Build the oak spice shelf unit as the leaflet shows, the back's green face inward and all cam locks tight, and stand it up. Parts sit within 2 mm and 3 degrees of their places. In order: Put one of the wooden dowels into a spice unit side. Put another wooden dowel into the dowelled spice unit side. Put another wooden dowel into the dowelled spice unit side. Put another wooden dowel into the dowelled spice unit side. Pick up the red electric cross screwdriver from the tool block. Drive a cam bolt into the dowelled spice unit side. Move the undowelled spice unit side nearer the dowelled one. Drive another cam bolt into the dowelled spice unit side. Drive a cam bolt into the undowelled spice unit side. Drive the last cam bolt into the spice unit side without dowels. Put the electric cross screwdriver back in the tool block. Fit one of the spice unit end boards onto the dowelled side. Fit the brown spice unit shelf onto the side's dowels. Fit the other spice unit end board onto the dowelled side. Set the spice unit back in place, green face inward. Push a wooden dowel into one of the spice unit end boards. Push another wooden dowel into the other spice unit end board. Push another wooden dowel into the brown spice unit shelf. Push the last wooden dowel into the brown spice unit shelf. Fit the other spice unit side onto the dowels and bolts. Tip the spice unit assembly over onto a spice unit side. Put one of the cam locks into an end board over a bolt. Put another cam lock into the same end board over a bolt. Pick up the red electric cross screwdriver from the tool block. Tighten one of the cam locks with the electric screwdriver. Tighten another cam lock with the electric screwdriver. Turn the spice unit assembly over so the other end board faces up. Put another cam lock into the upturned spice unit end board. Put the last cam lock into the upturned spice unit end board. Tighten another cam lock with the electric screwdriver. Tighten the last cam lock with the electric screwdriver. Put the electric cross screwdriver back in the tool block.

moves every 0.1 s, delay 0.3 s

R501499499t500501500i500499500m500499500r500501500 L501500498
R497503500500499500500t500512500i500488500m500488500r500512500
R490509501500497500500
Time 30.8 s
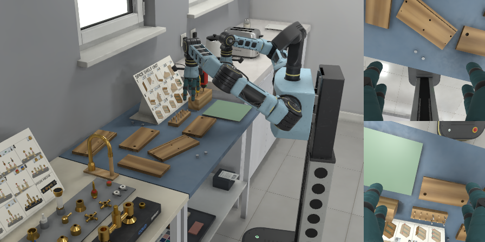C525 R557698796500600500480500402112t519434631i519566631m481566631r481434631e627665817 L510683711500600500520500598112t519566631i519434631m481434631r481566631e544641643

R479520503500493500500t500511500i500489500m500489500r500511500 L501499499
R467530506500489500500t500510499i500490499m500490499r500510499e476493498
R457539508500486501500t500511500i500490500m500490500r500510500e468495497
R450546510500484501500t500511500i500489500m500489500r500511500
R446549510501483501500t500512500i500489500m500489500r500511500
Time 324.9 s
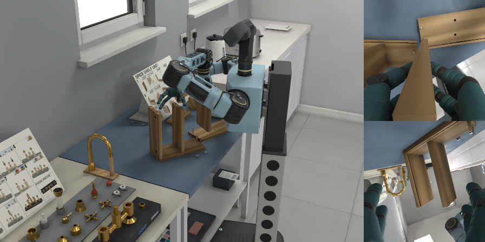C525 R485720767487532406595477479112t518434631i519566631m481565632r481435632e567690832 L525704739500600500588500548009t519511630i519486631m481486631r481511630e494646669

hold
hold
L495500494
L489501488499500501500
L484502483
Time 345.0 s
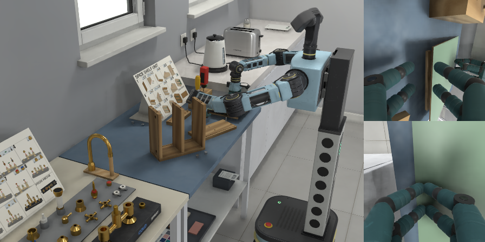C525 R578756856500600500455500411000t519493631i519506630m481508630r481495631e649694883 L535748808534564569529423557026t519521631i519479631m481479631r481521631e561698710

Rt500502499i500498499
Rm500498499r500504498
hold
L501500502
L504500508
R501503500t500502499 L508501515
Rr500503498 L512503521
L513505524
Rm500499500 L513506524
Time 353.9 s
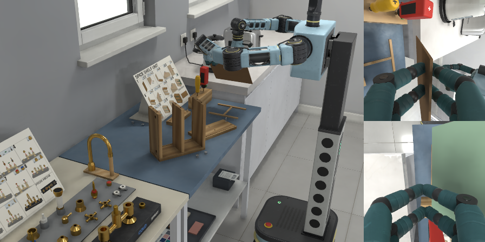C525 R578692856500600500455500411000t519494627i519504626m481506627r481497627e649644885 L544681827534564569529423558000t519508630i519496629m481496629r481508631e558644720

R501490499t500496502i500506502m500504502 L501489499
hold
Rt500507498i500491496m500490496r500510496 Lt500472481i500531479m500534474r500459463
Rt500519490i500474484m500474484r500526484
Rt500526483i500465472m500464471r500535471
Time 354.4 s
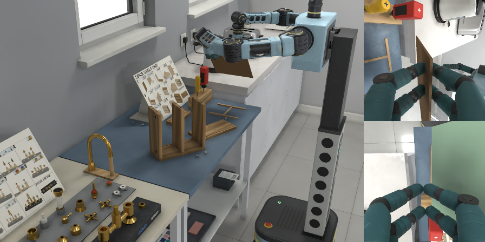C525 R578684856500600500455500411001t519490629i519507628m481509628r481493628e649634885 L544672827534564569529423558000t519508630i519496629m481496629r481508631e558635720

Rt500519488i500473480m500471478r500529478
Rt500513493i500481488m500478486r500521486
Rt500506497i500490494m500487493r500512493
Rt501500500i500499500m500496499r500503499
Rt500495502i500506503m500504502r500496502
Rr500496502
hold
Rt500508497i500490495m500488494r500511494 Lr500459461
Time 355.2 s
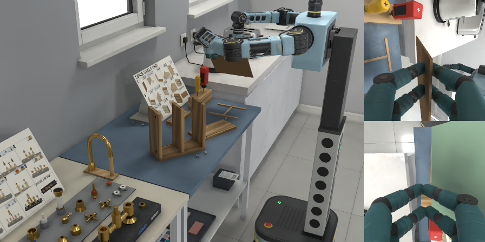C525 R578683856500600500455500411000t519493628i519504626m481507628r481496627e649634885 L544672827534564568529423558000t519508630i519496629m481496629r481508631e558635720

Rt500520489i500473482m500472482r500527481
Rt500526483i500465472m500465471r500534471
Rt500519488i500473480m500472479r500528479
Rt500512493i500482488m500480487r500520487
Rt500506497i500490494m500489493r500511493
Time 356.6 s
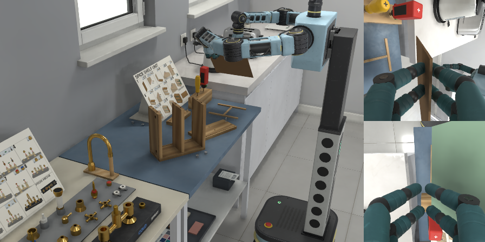C525 R578683856500600500455500411000t519491629i519507628m481509628r481494628e649634885 L544672827534564568529423558000t519508630i519495629m481496630r481508630e558635720

R506490508t500505498i500492496m500491495r500509495 L501492495499492500500
R512481516t500498501i500501501m500500501r500499500 L499485492497485500500
R518471525t500495502i500506502m500504502r500495502 L499477489495478500500
R523463533i500505502 L498470485494471501500
R526457539t500498501 L498465484493466501500
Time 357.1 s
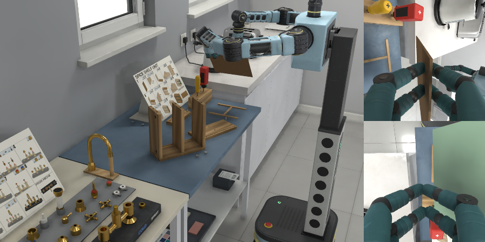C525 R579682858500600500455500411000t519493628i519504627m481507627r481496627e650634885 L544671827530565570526424560000t519508630i519495629m481496630r481508630e558634718

R528453543t500511495i500485492m500484491r500516491 L498462483492464500500r500459460
R529452544t500522487i500470479m500469478r500531478 L498461483492463499500
R528454543t500525484i500466473m500466473r500534473 L497462483492462498500
R525457539t500520488i500473479m500471478r500528478 L496462484493461497500
R521464532t500513493i500481487m500479486r500520486e514487502 L495462484493461496500
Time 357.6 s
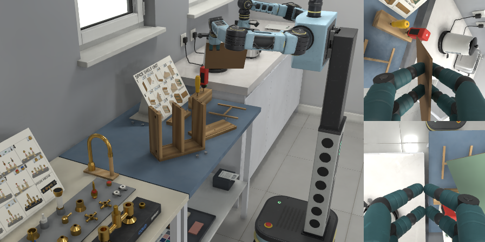C525 R588665873499600500455500411000t519493628i519504627m481507627r481496627e660628890 L542658821498572569496431572000t519508630i519495629m481496630r481508630e558619708

R516474523t500507497i500489494m500487493r500512493e510486501 L495463484493461496500
R510483514t500501500i500498499m500496498r500503499e506488500 L494467481493462495500
Rt500495502i500506503m500504502r500495503e500492499 L493473478493462495500
Rm500504502 L491481473494462493500i500529481r500459459e510480515
L488488468495461493500e508483511
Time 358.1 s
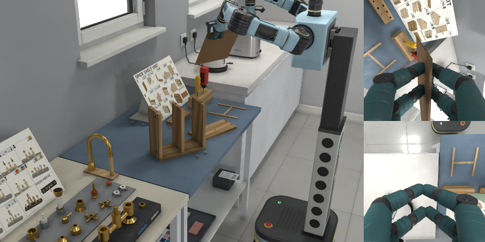C525 R597650888500600500455499411000t519493628i519504626m481507627r481496626e669622891 L539643814466580550454439565000t519508630i519495629m481496630r481508630e562602709

Rt500511495i500485492m500484492r500515491 L486494465496461492500
Rt500522487i500470478m500469478r500530477 L486498463496461492500
Rt500525484i500466473m500466472r500534471 L486498462497461491500
Rt500519488i500473479m500471478r500528477 L486499462497461491500
Rt500513493i500481487m500479486r500520486 L485500462499462491500
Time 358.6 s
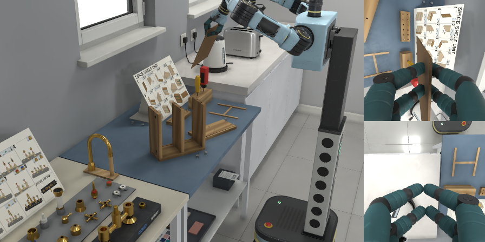C525 R598649889500600500455500411000t519493628i519504627m481507628r481496627e670620891 L534637801454586521420449533000t519507630i519495629m481496630r481508630e566593713

Rt500507497i500489494m500488493r500512493 L485500462500462491500
Rt500501500i500498499m500497498r500503498 L485499462501462491500
Rt500495502i500506502m500505502r500495502 L485499462501461491500
Ri500506502m500504502 L485499462502461492500
Ri500505502 L485500461503461492500
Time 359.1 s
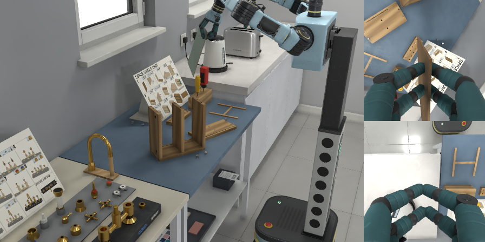C525 R598649889500600500455500411000t519493628i519504626m481507627r481496627e670620891 L527637785461592495409461484000t519507630i519495629m481496630r481508630e567592713

Rt500511495i500486493m500484492r500516492 L485500461504462493500
Rt500522487i500470479m500469478r500531478 L485500461505462494500e499503490
Rt500525484i500466473m500466473r500534472 L485499461506462495500
Rt500519488i500473479m500471478r500528477 L485499461507462495500
Rt500513493i500481487m500479486r500520486 L485499461507462496500
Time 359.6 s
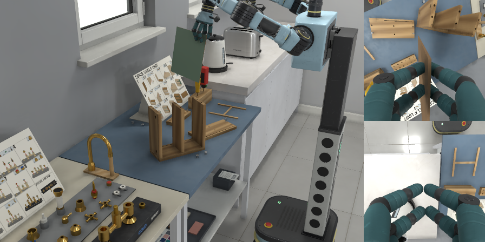C525 R598649889500600500455500411000t519493628i519505627m481507627r481496627e670620891 L521637769479596482429472435000t519507630i519495629m481496630r481508630e566594711

Rt500507497i500489494m500487493r500512493 L485500461507462497500
Rt500500501i500498499m500496498r500503498 L485499461507462498500
Rt500495503i500506503m500505502r500495502 L485499461508462499500
Rm500504502 L485499460508462500500
L486499460508462501500
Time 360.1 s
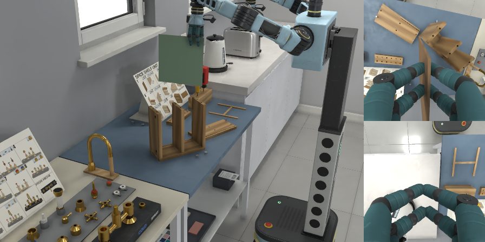C525 R597649889500600500455500411000t519493628i519504626m481507627r481496627e670619891 L514637753495599485474484405000t519507630i519495629m481496630r481508630e566596704

Rt500511495i500485492m500484492r500516492 L487499463507465502500
Rt500522486i500470478m500469478r500530478 L488499467506468502500
Rt500525483i500466473m500466472r500534472 L491501474505475501500t500472481i500529482m500533476r500459458
Rt500519488i500473480m500471478r500528478 L495504483504483501500
Rt500513493i500481488m500479486r500520486 L498509491502491501500
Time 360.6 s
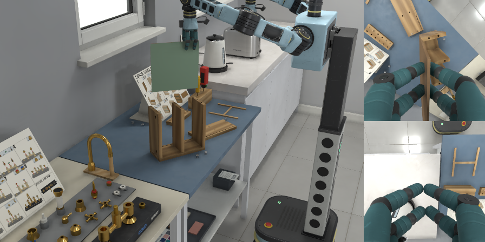C525 R597649889500600500455500411000t519493629i519504627m481507628r481496627e670619891 L508637737501600496528496404000t519507630i519495629m481496630r481508630e567599695

Rt500507497i500489494m500488493r500512493 L500512496
Rt500501500i500498499m500497498r500503498 L501511499i499531480m500534475
Rt500495502i500506503m500505502r500495502
Ri500506503m500504502 L502502500
Ri500505502 L502500499
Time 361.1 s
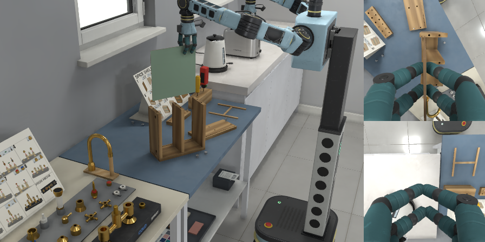C525 R597649889500600500455500411000t519493628i519504626m481507627r481496627e670619891 L505640731500600500547500412000t519507630i519494630m481495630r481507630e568601690

Rt500511495i500486492m500484492r500515492 L502499499500500501500
Rt500522487i500470478m500469478r500530478
Rt500525484i500466473m500466473r500534473
Rt500519488i500474480m500472479r500527479
Rt500512493i500482488m500480487r500519487
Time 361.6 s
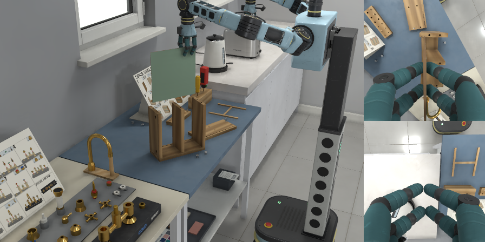C525 R597649889500600500455500411000t519493628i519505627m481507627r481496627e670619891 L505641731500600500547500412000t519507630i519494630m481495630r481507630e568602689

Rt500506497i500490494m500488493r500511493
Rt500500501i500499500m500497499r500502499
Rt500495502i500506503m500504502r500495502
Ri500506503m500504502r500496502
Rt500497501r500497502
Rt500511495i500485492m500484492r500516492
Rt500522487i500470478m500469478r500530478
Rt500525484i500466473m500466472r500533472
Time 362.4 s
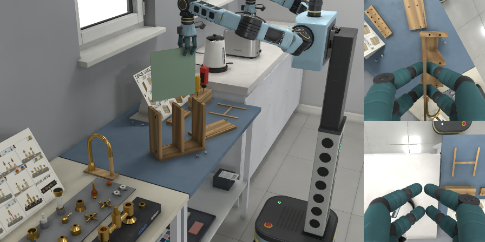C525 R597649889500600500455500411003t519489629i519508628m481510629r481493628e670619891 L505641731500600500547500412000t519507630i519494630m481495630r481507630e568602689

Rt500519488i500473480m500471478r500528478
Rt500513493i500481488m500479486r500520486
Rt500507497i500489494m500488493r500512493
Rt500501500i500498499m500497498r500503498
Rt500495502i500506503m500505502r500495502
Rm500504502
Ri500505502
Rt500507497i500490495m500488495r500511495
Rt500519490i500474483m500472483r500527483
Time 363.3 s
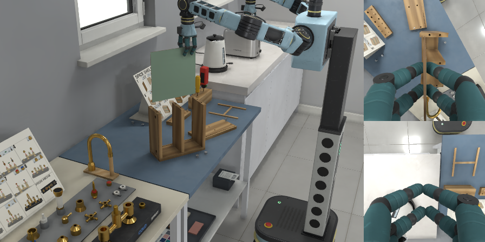C525 R597649889500600500455500411000t519491629i519506627m481509628r481494627e670619891 L505641731500600500547500412000t519507630i519494630m481495630r481507630e568602689

Rt500526484i500465472m500464472r500535472
Rt500519489i500474481m500471479r500528479
Rt500512494i500482489m500479487r500520487
Rt500506497i500491495m500488493r500511494
Rt500500501i500500501m500497499r500502499
Rt500495502i500506503m500504502r500496502
Ri500506502r500496502
Rt500497501i500504501
Rt500508496i500489494m500488494r500511494
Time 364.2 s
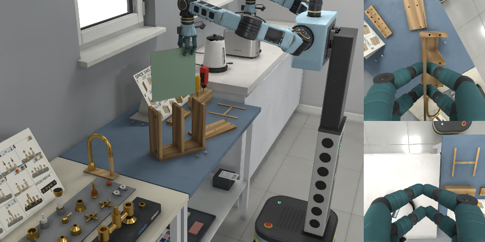C525 R597649889500600500455500411000t519493628i519504627m481507628r481496627e670619891 L505641731500600500547500412000t519507630i519494630m481495630r481507630e568602689

Rt500520490i500473483m500472482r500527482
Rt500526483i500465472m500465471r500534471
Rt500519489i500474481m500472479r500527479
Rt500512493i500482488m500480486r500519486
Rt500506497i500491494m500489493r500511493
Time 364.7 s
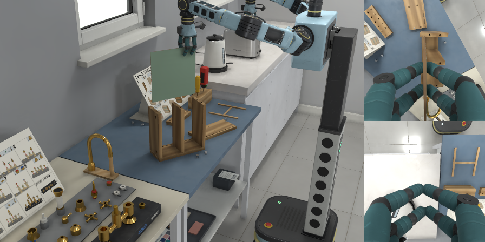C525 R597649889500600500455500411000t519493628i519504626m481507628r481496627e670619891 L505641731500600500547500412000t519507630i519494630m481495630r481507630e568602689

Rt500500501i500499500m500498499r500501499
Rt500496502i500506503m500504502r500495502
Rt500496502
hold
Rt500508496i500490494m500488494r500511494
Rt500520489i500473482m500473482r500527482
Rt500526483i500465472m500465472r500534472
Rt500518489i500474481m500473480r500527480
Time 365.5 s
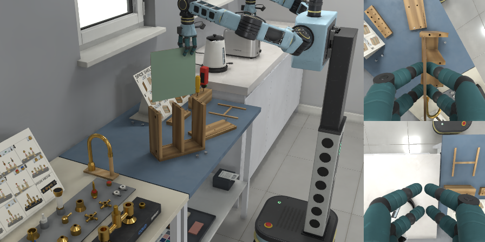C525 R597649889500600500455500411003t519489630i519508629m481510629r481492628e670619891 L505641731500600500547500412000t519507630i519494630m481495630r481507630e568602689

Rt500512494i500483489m500481488r500518488
Rt500506498i500492496m500490495r500510495 Lt500473482i499531479
Rt500499501i500501501m500499500r500501500
Rt500496502i500506503m500504502r500495503
hold
Rr500497501
Rt500509496i500488493m500487493r500513493
Rt500520488i500472481m500471481r500528480
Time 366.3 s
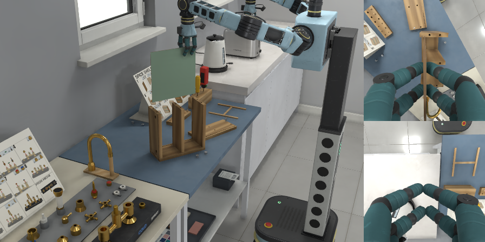C525 R597649889500600500455500411000t519491629i519507628m481509629r481494628e670619891 L505641731500600500547500412000t519507630i519494630m481495630r481507630e568602689

Rt500525483i500465472m500465472r500534471
Rt500518488i500473480m500472479r500527479
Rt500512493i500482488m500480487r500519487
Rt500506498i500490495m500489494r500511494
Rt500499501i500499500m500498499r500501499
Rt500495502i500506503m500505502r500495502
Rm500504502
hold
Rt500510495i500486492m500485492r500514492
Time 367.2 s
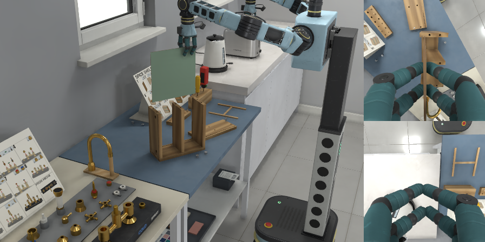C525 R597649889500600500455500411000t519492629i519505627m481508628r481495627e670619891 L505641731500600500547500412000t519507630i519494630m481495630r481507630e568602689

Rt500522488i500471480m500470480r500530480
Rt500526484i500466472m500466472r500534472
Rt500518490i500475482m500474481r500526481
Rt500511494i500483489m500482488r500517489
Rt500505498i500492496m500490495r500508496
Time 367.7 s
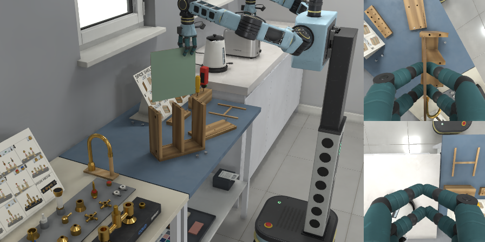C525 R597649889500600500455500411000t519494628i519504626m481507627r481497626e670619891 L505641731500600500547500412000t519507630i519494630m481495630r481507630e568602689

Rt500498501i500501501m500499500r500499501
Rt500495502i500506502m500504502r500495502 Lr500459457
Ri500505502r500496502
hold
Rt500511495i500485492m500484491r500516491
Rt500523487i500470479m500469478r500531478
Rt500525484i500466473m500466472r500533472
Rt500518490i500475483m500474481r500525481
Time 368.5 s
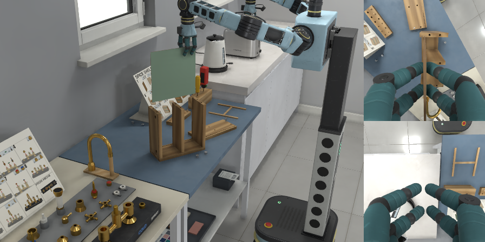C525 R597649889500600500455500411003t519489630i519509628m481510629r481493628e670619891 L505641731500600500547500412000t519507630i519494630m481495630r481507630e568602689

Rt500511494i500484490m500482489r500517489
Rt500505498i500492496m500490495r500508495
Rt500498501i500502501m500500501r500499500
Rt500496502i500506502m500504502r500495502
Rt500496502i500505502
hold
Rt500511494i500485492m500484491r500516491
Rt500523486i500470479m500469478r500531478
Rt500525483i500466473m500466472r500534472
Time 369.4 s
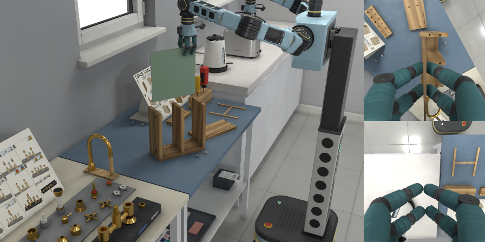C525 R597649889500600500455500411002t519490630i519508628m481510629r481493628e670619891 L505641731500600500547500412000t519507630i519494630m481495630r481507630e568602689

Rt500519488i500473480m500471478r500528478
Rt500513493i500481488m500479486r500520486
Rt500507497i500489494m500487493r500512493
Rt500501500i500498499m500496498r500503498
Rt500495502i500506503m500504502r500495502
Rm500504502
Ri500505502 Lt500474483m500534474
Rt500508497i500490495m500489495r500511495
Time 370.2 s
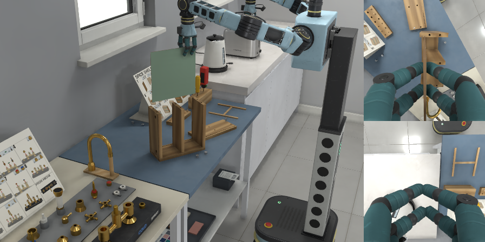C525 R597649889500600500455500411000t519492628i519504626m481507627r481496627e670619891 L505641731500600500547500412000t519507630i519494630m481495630r481507630e568602689

Rt500520490i500474483m500473483r500527483
Rt500526483i500465472m500464472r500535472
Rt500520487i500472478m500469477r500530477
Rt500514492i500480486m500477484r500521485
Rt500507496i500488493m500485491r500513492
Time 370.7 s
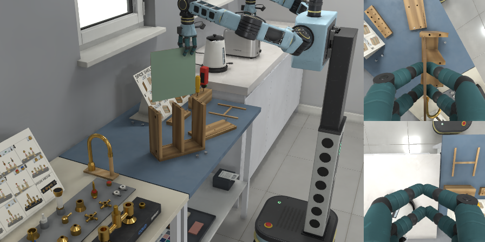C525 R597649889500600500455500411000t519494628i519503626m481507628r481497626e670619891 L505641731500600500547500412000t519507630i519494630m481495630r481507630e568602689

Rt500501500i500497499m500494498r500504498
Rt500495503i500506503m500504502r500495503
Rt500496502r500496502
Ri500505502
Rt500507497i500492496m500490495r500510495
Rt500519490i500475484m500474483r500525483
Rt500526483i500465472m500465471r500534471
Rt500519488i500473479m500471478r500528478
Rt500513492i500481487m500479486r500520486
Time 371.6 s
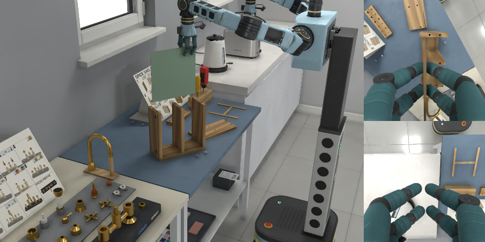C525 R597649889500600500455500411001t519490629i519508628m481509629r481494628e670619891 L505641731500600500547500412000t519507630i519494630m481495630r481507630e568602689

Rt500506497i500490494m500488493r500511493
Rt500499500i500499499m500497499r500502499
Rt500495502i500506503m500504502r500495502
Rm500504502
hold
Rt500510495i500487492m500486492r500514492
Rt500521488i500471480m500470480r500529480
Rt500525484i500466472m500465472r500534472
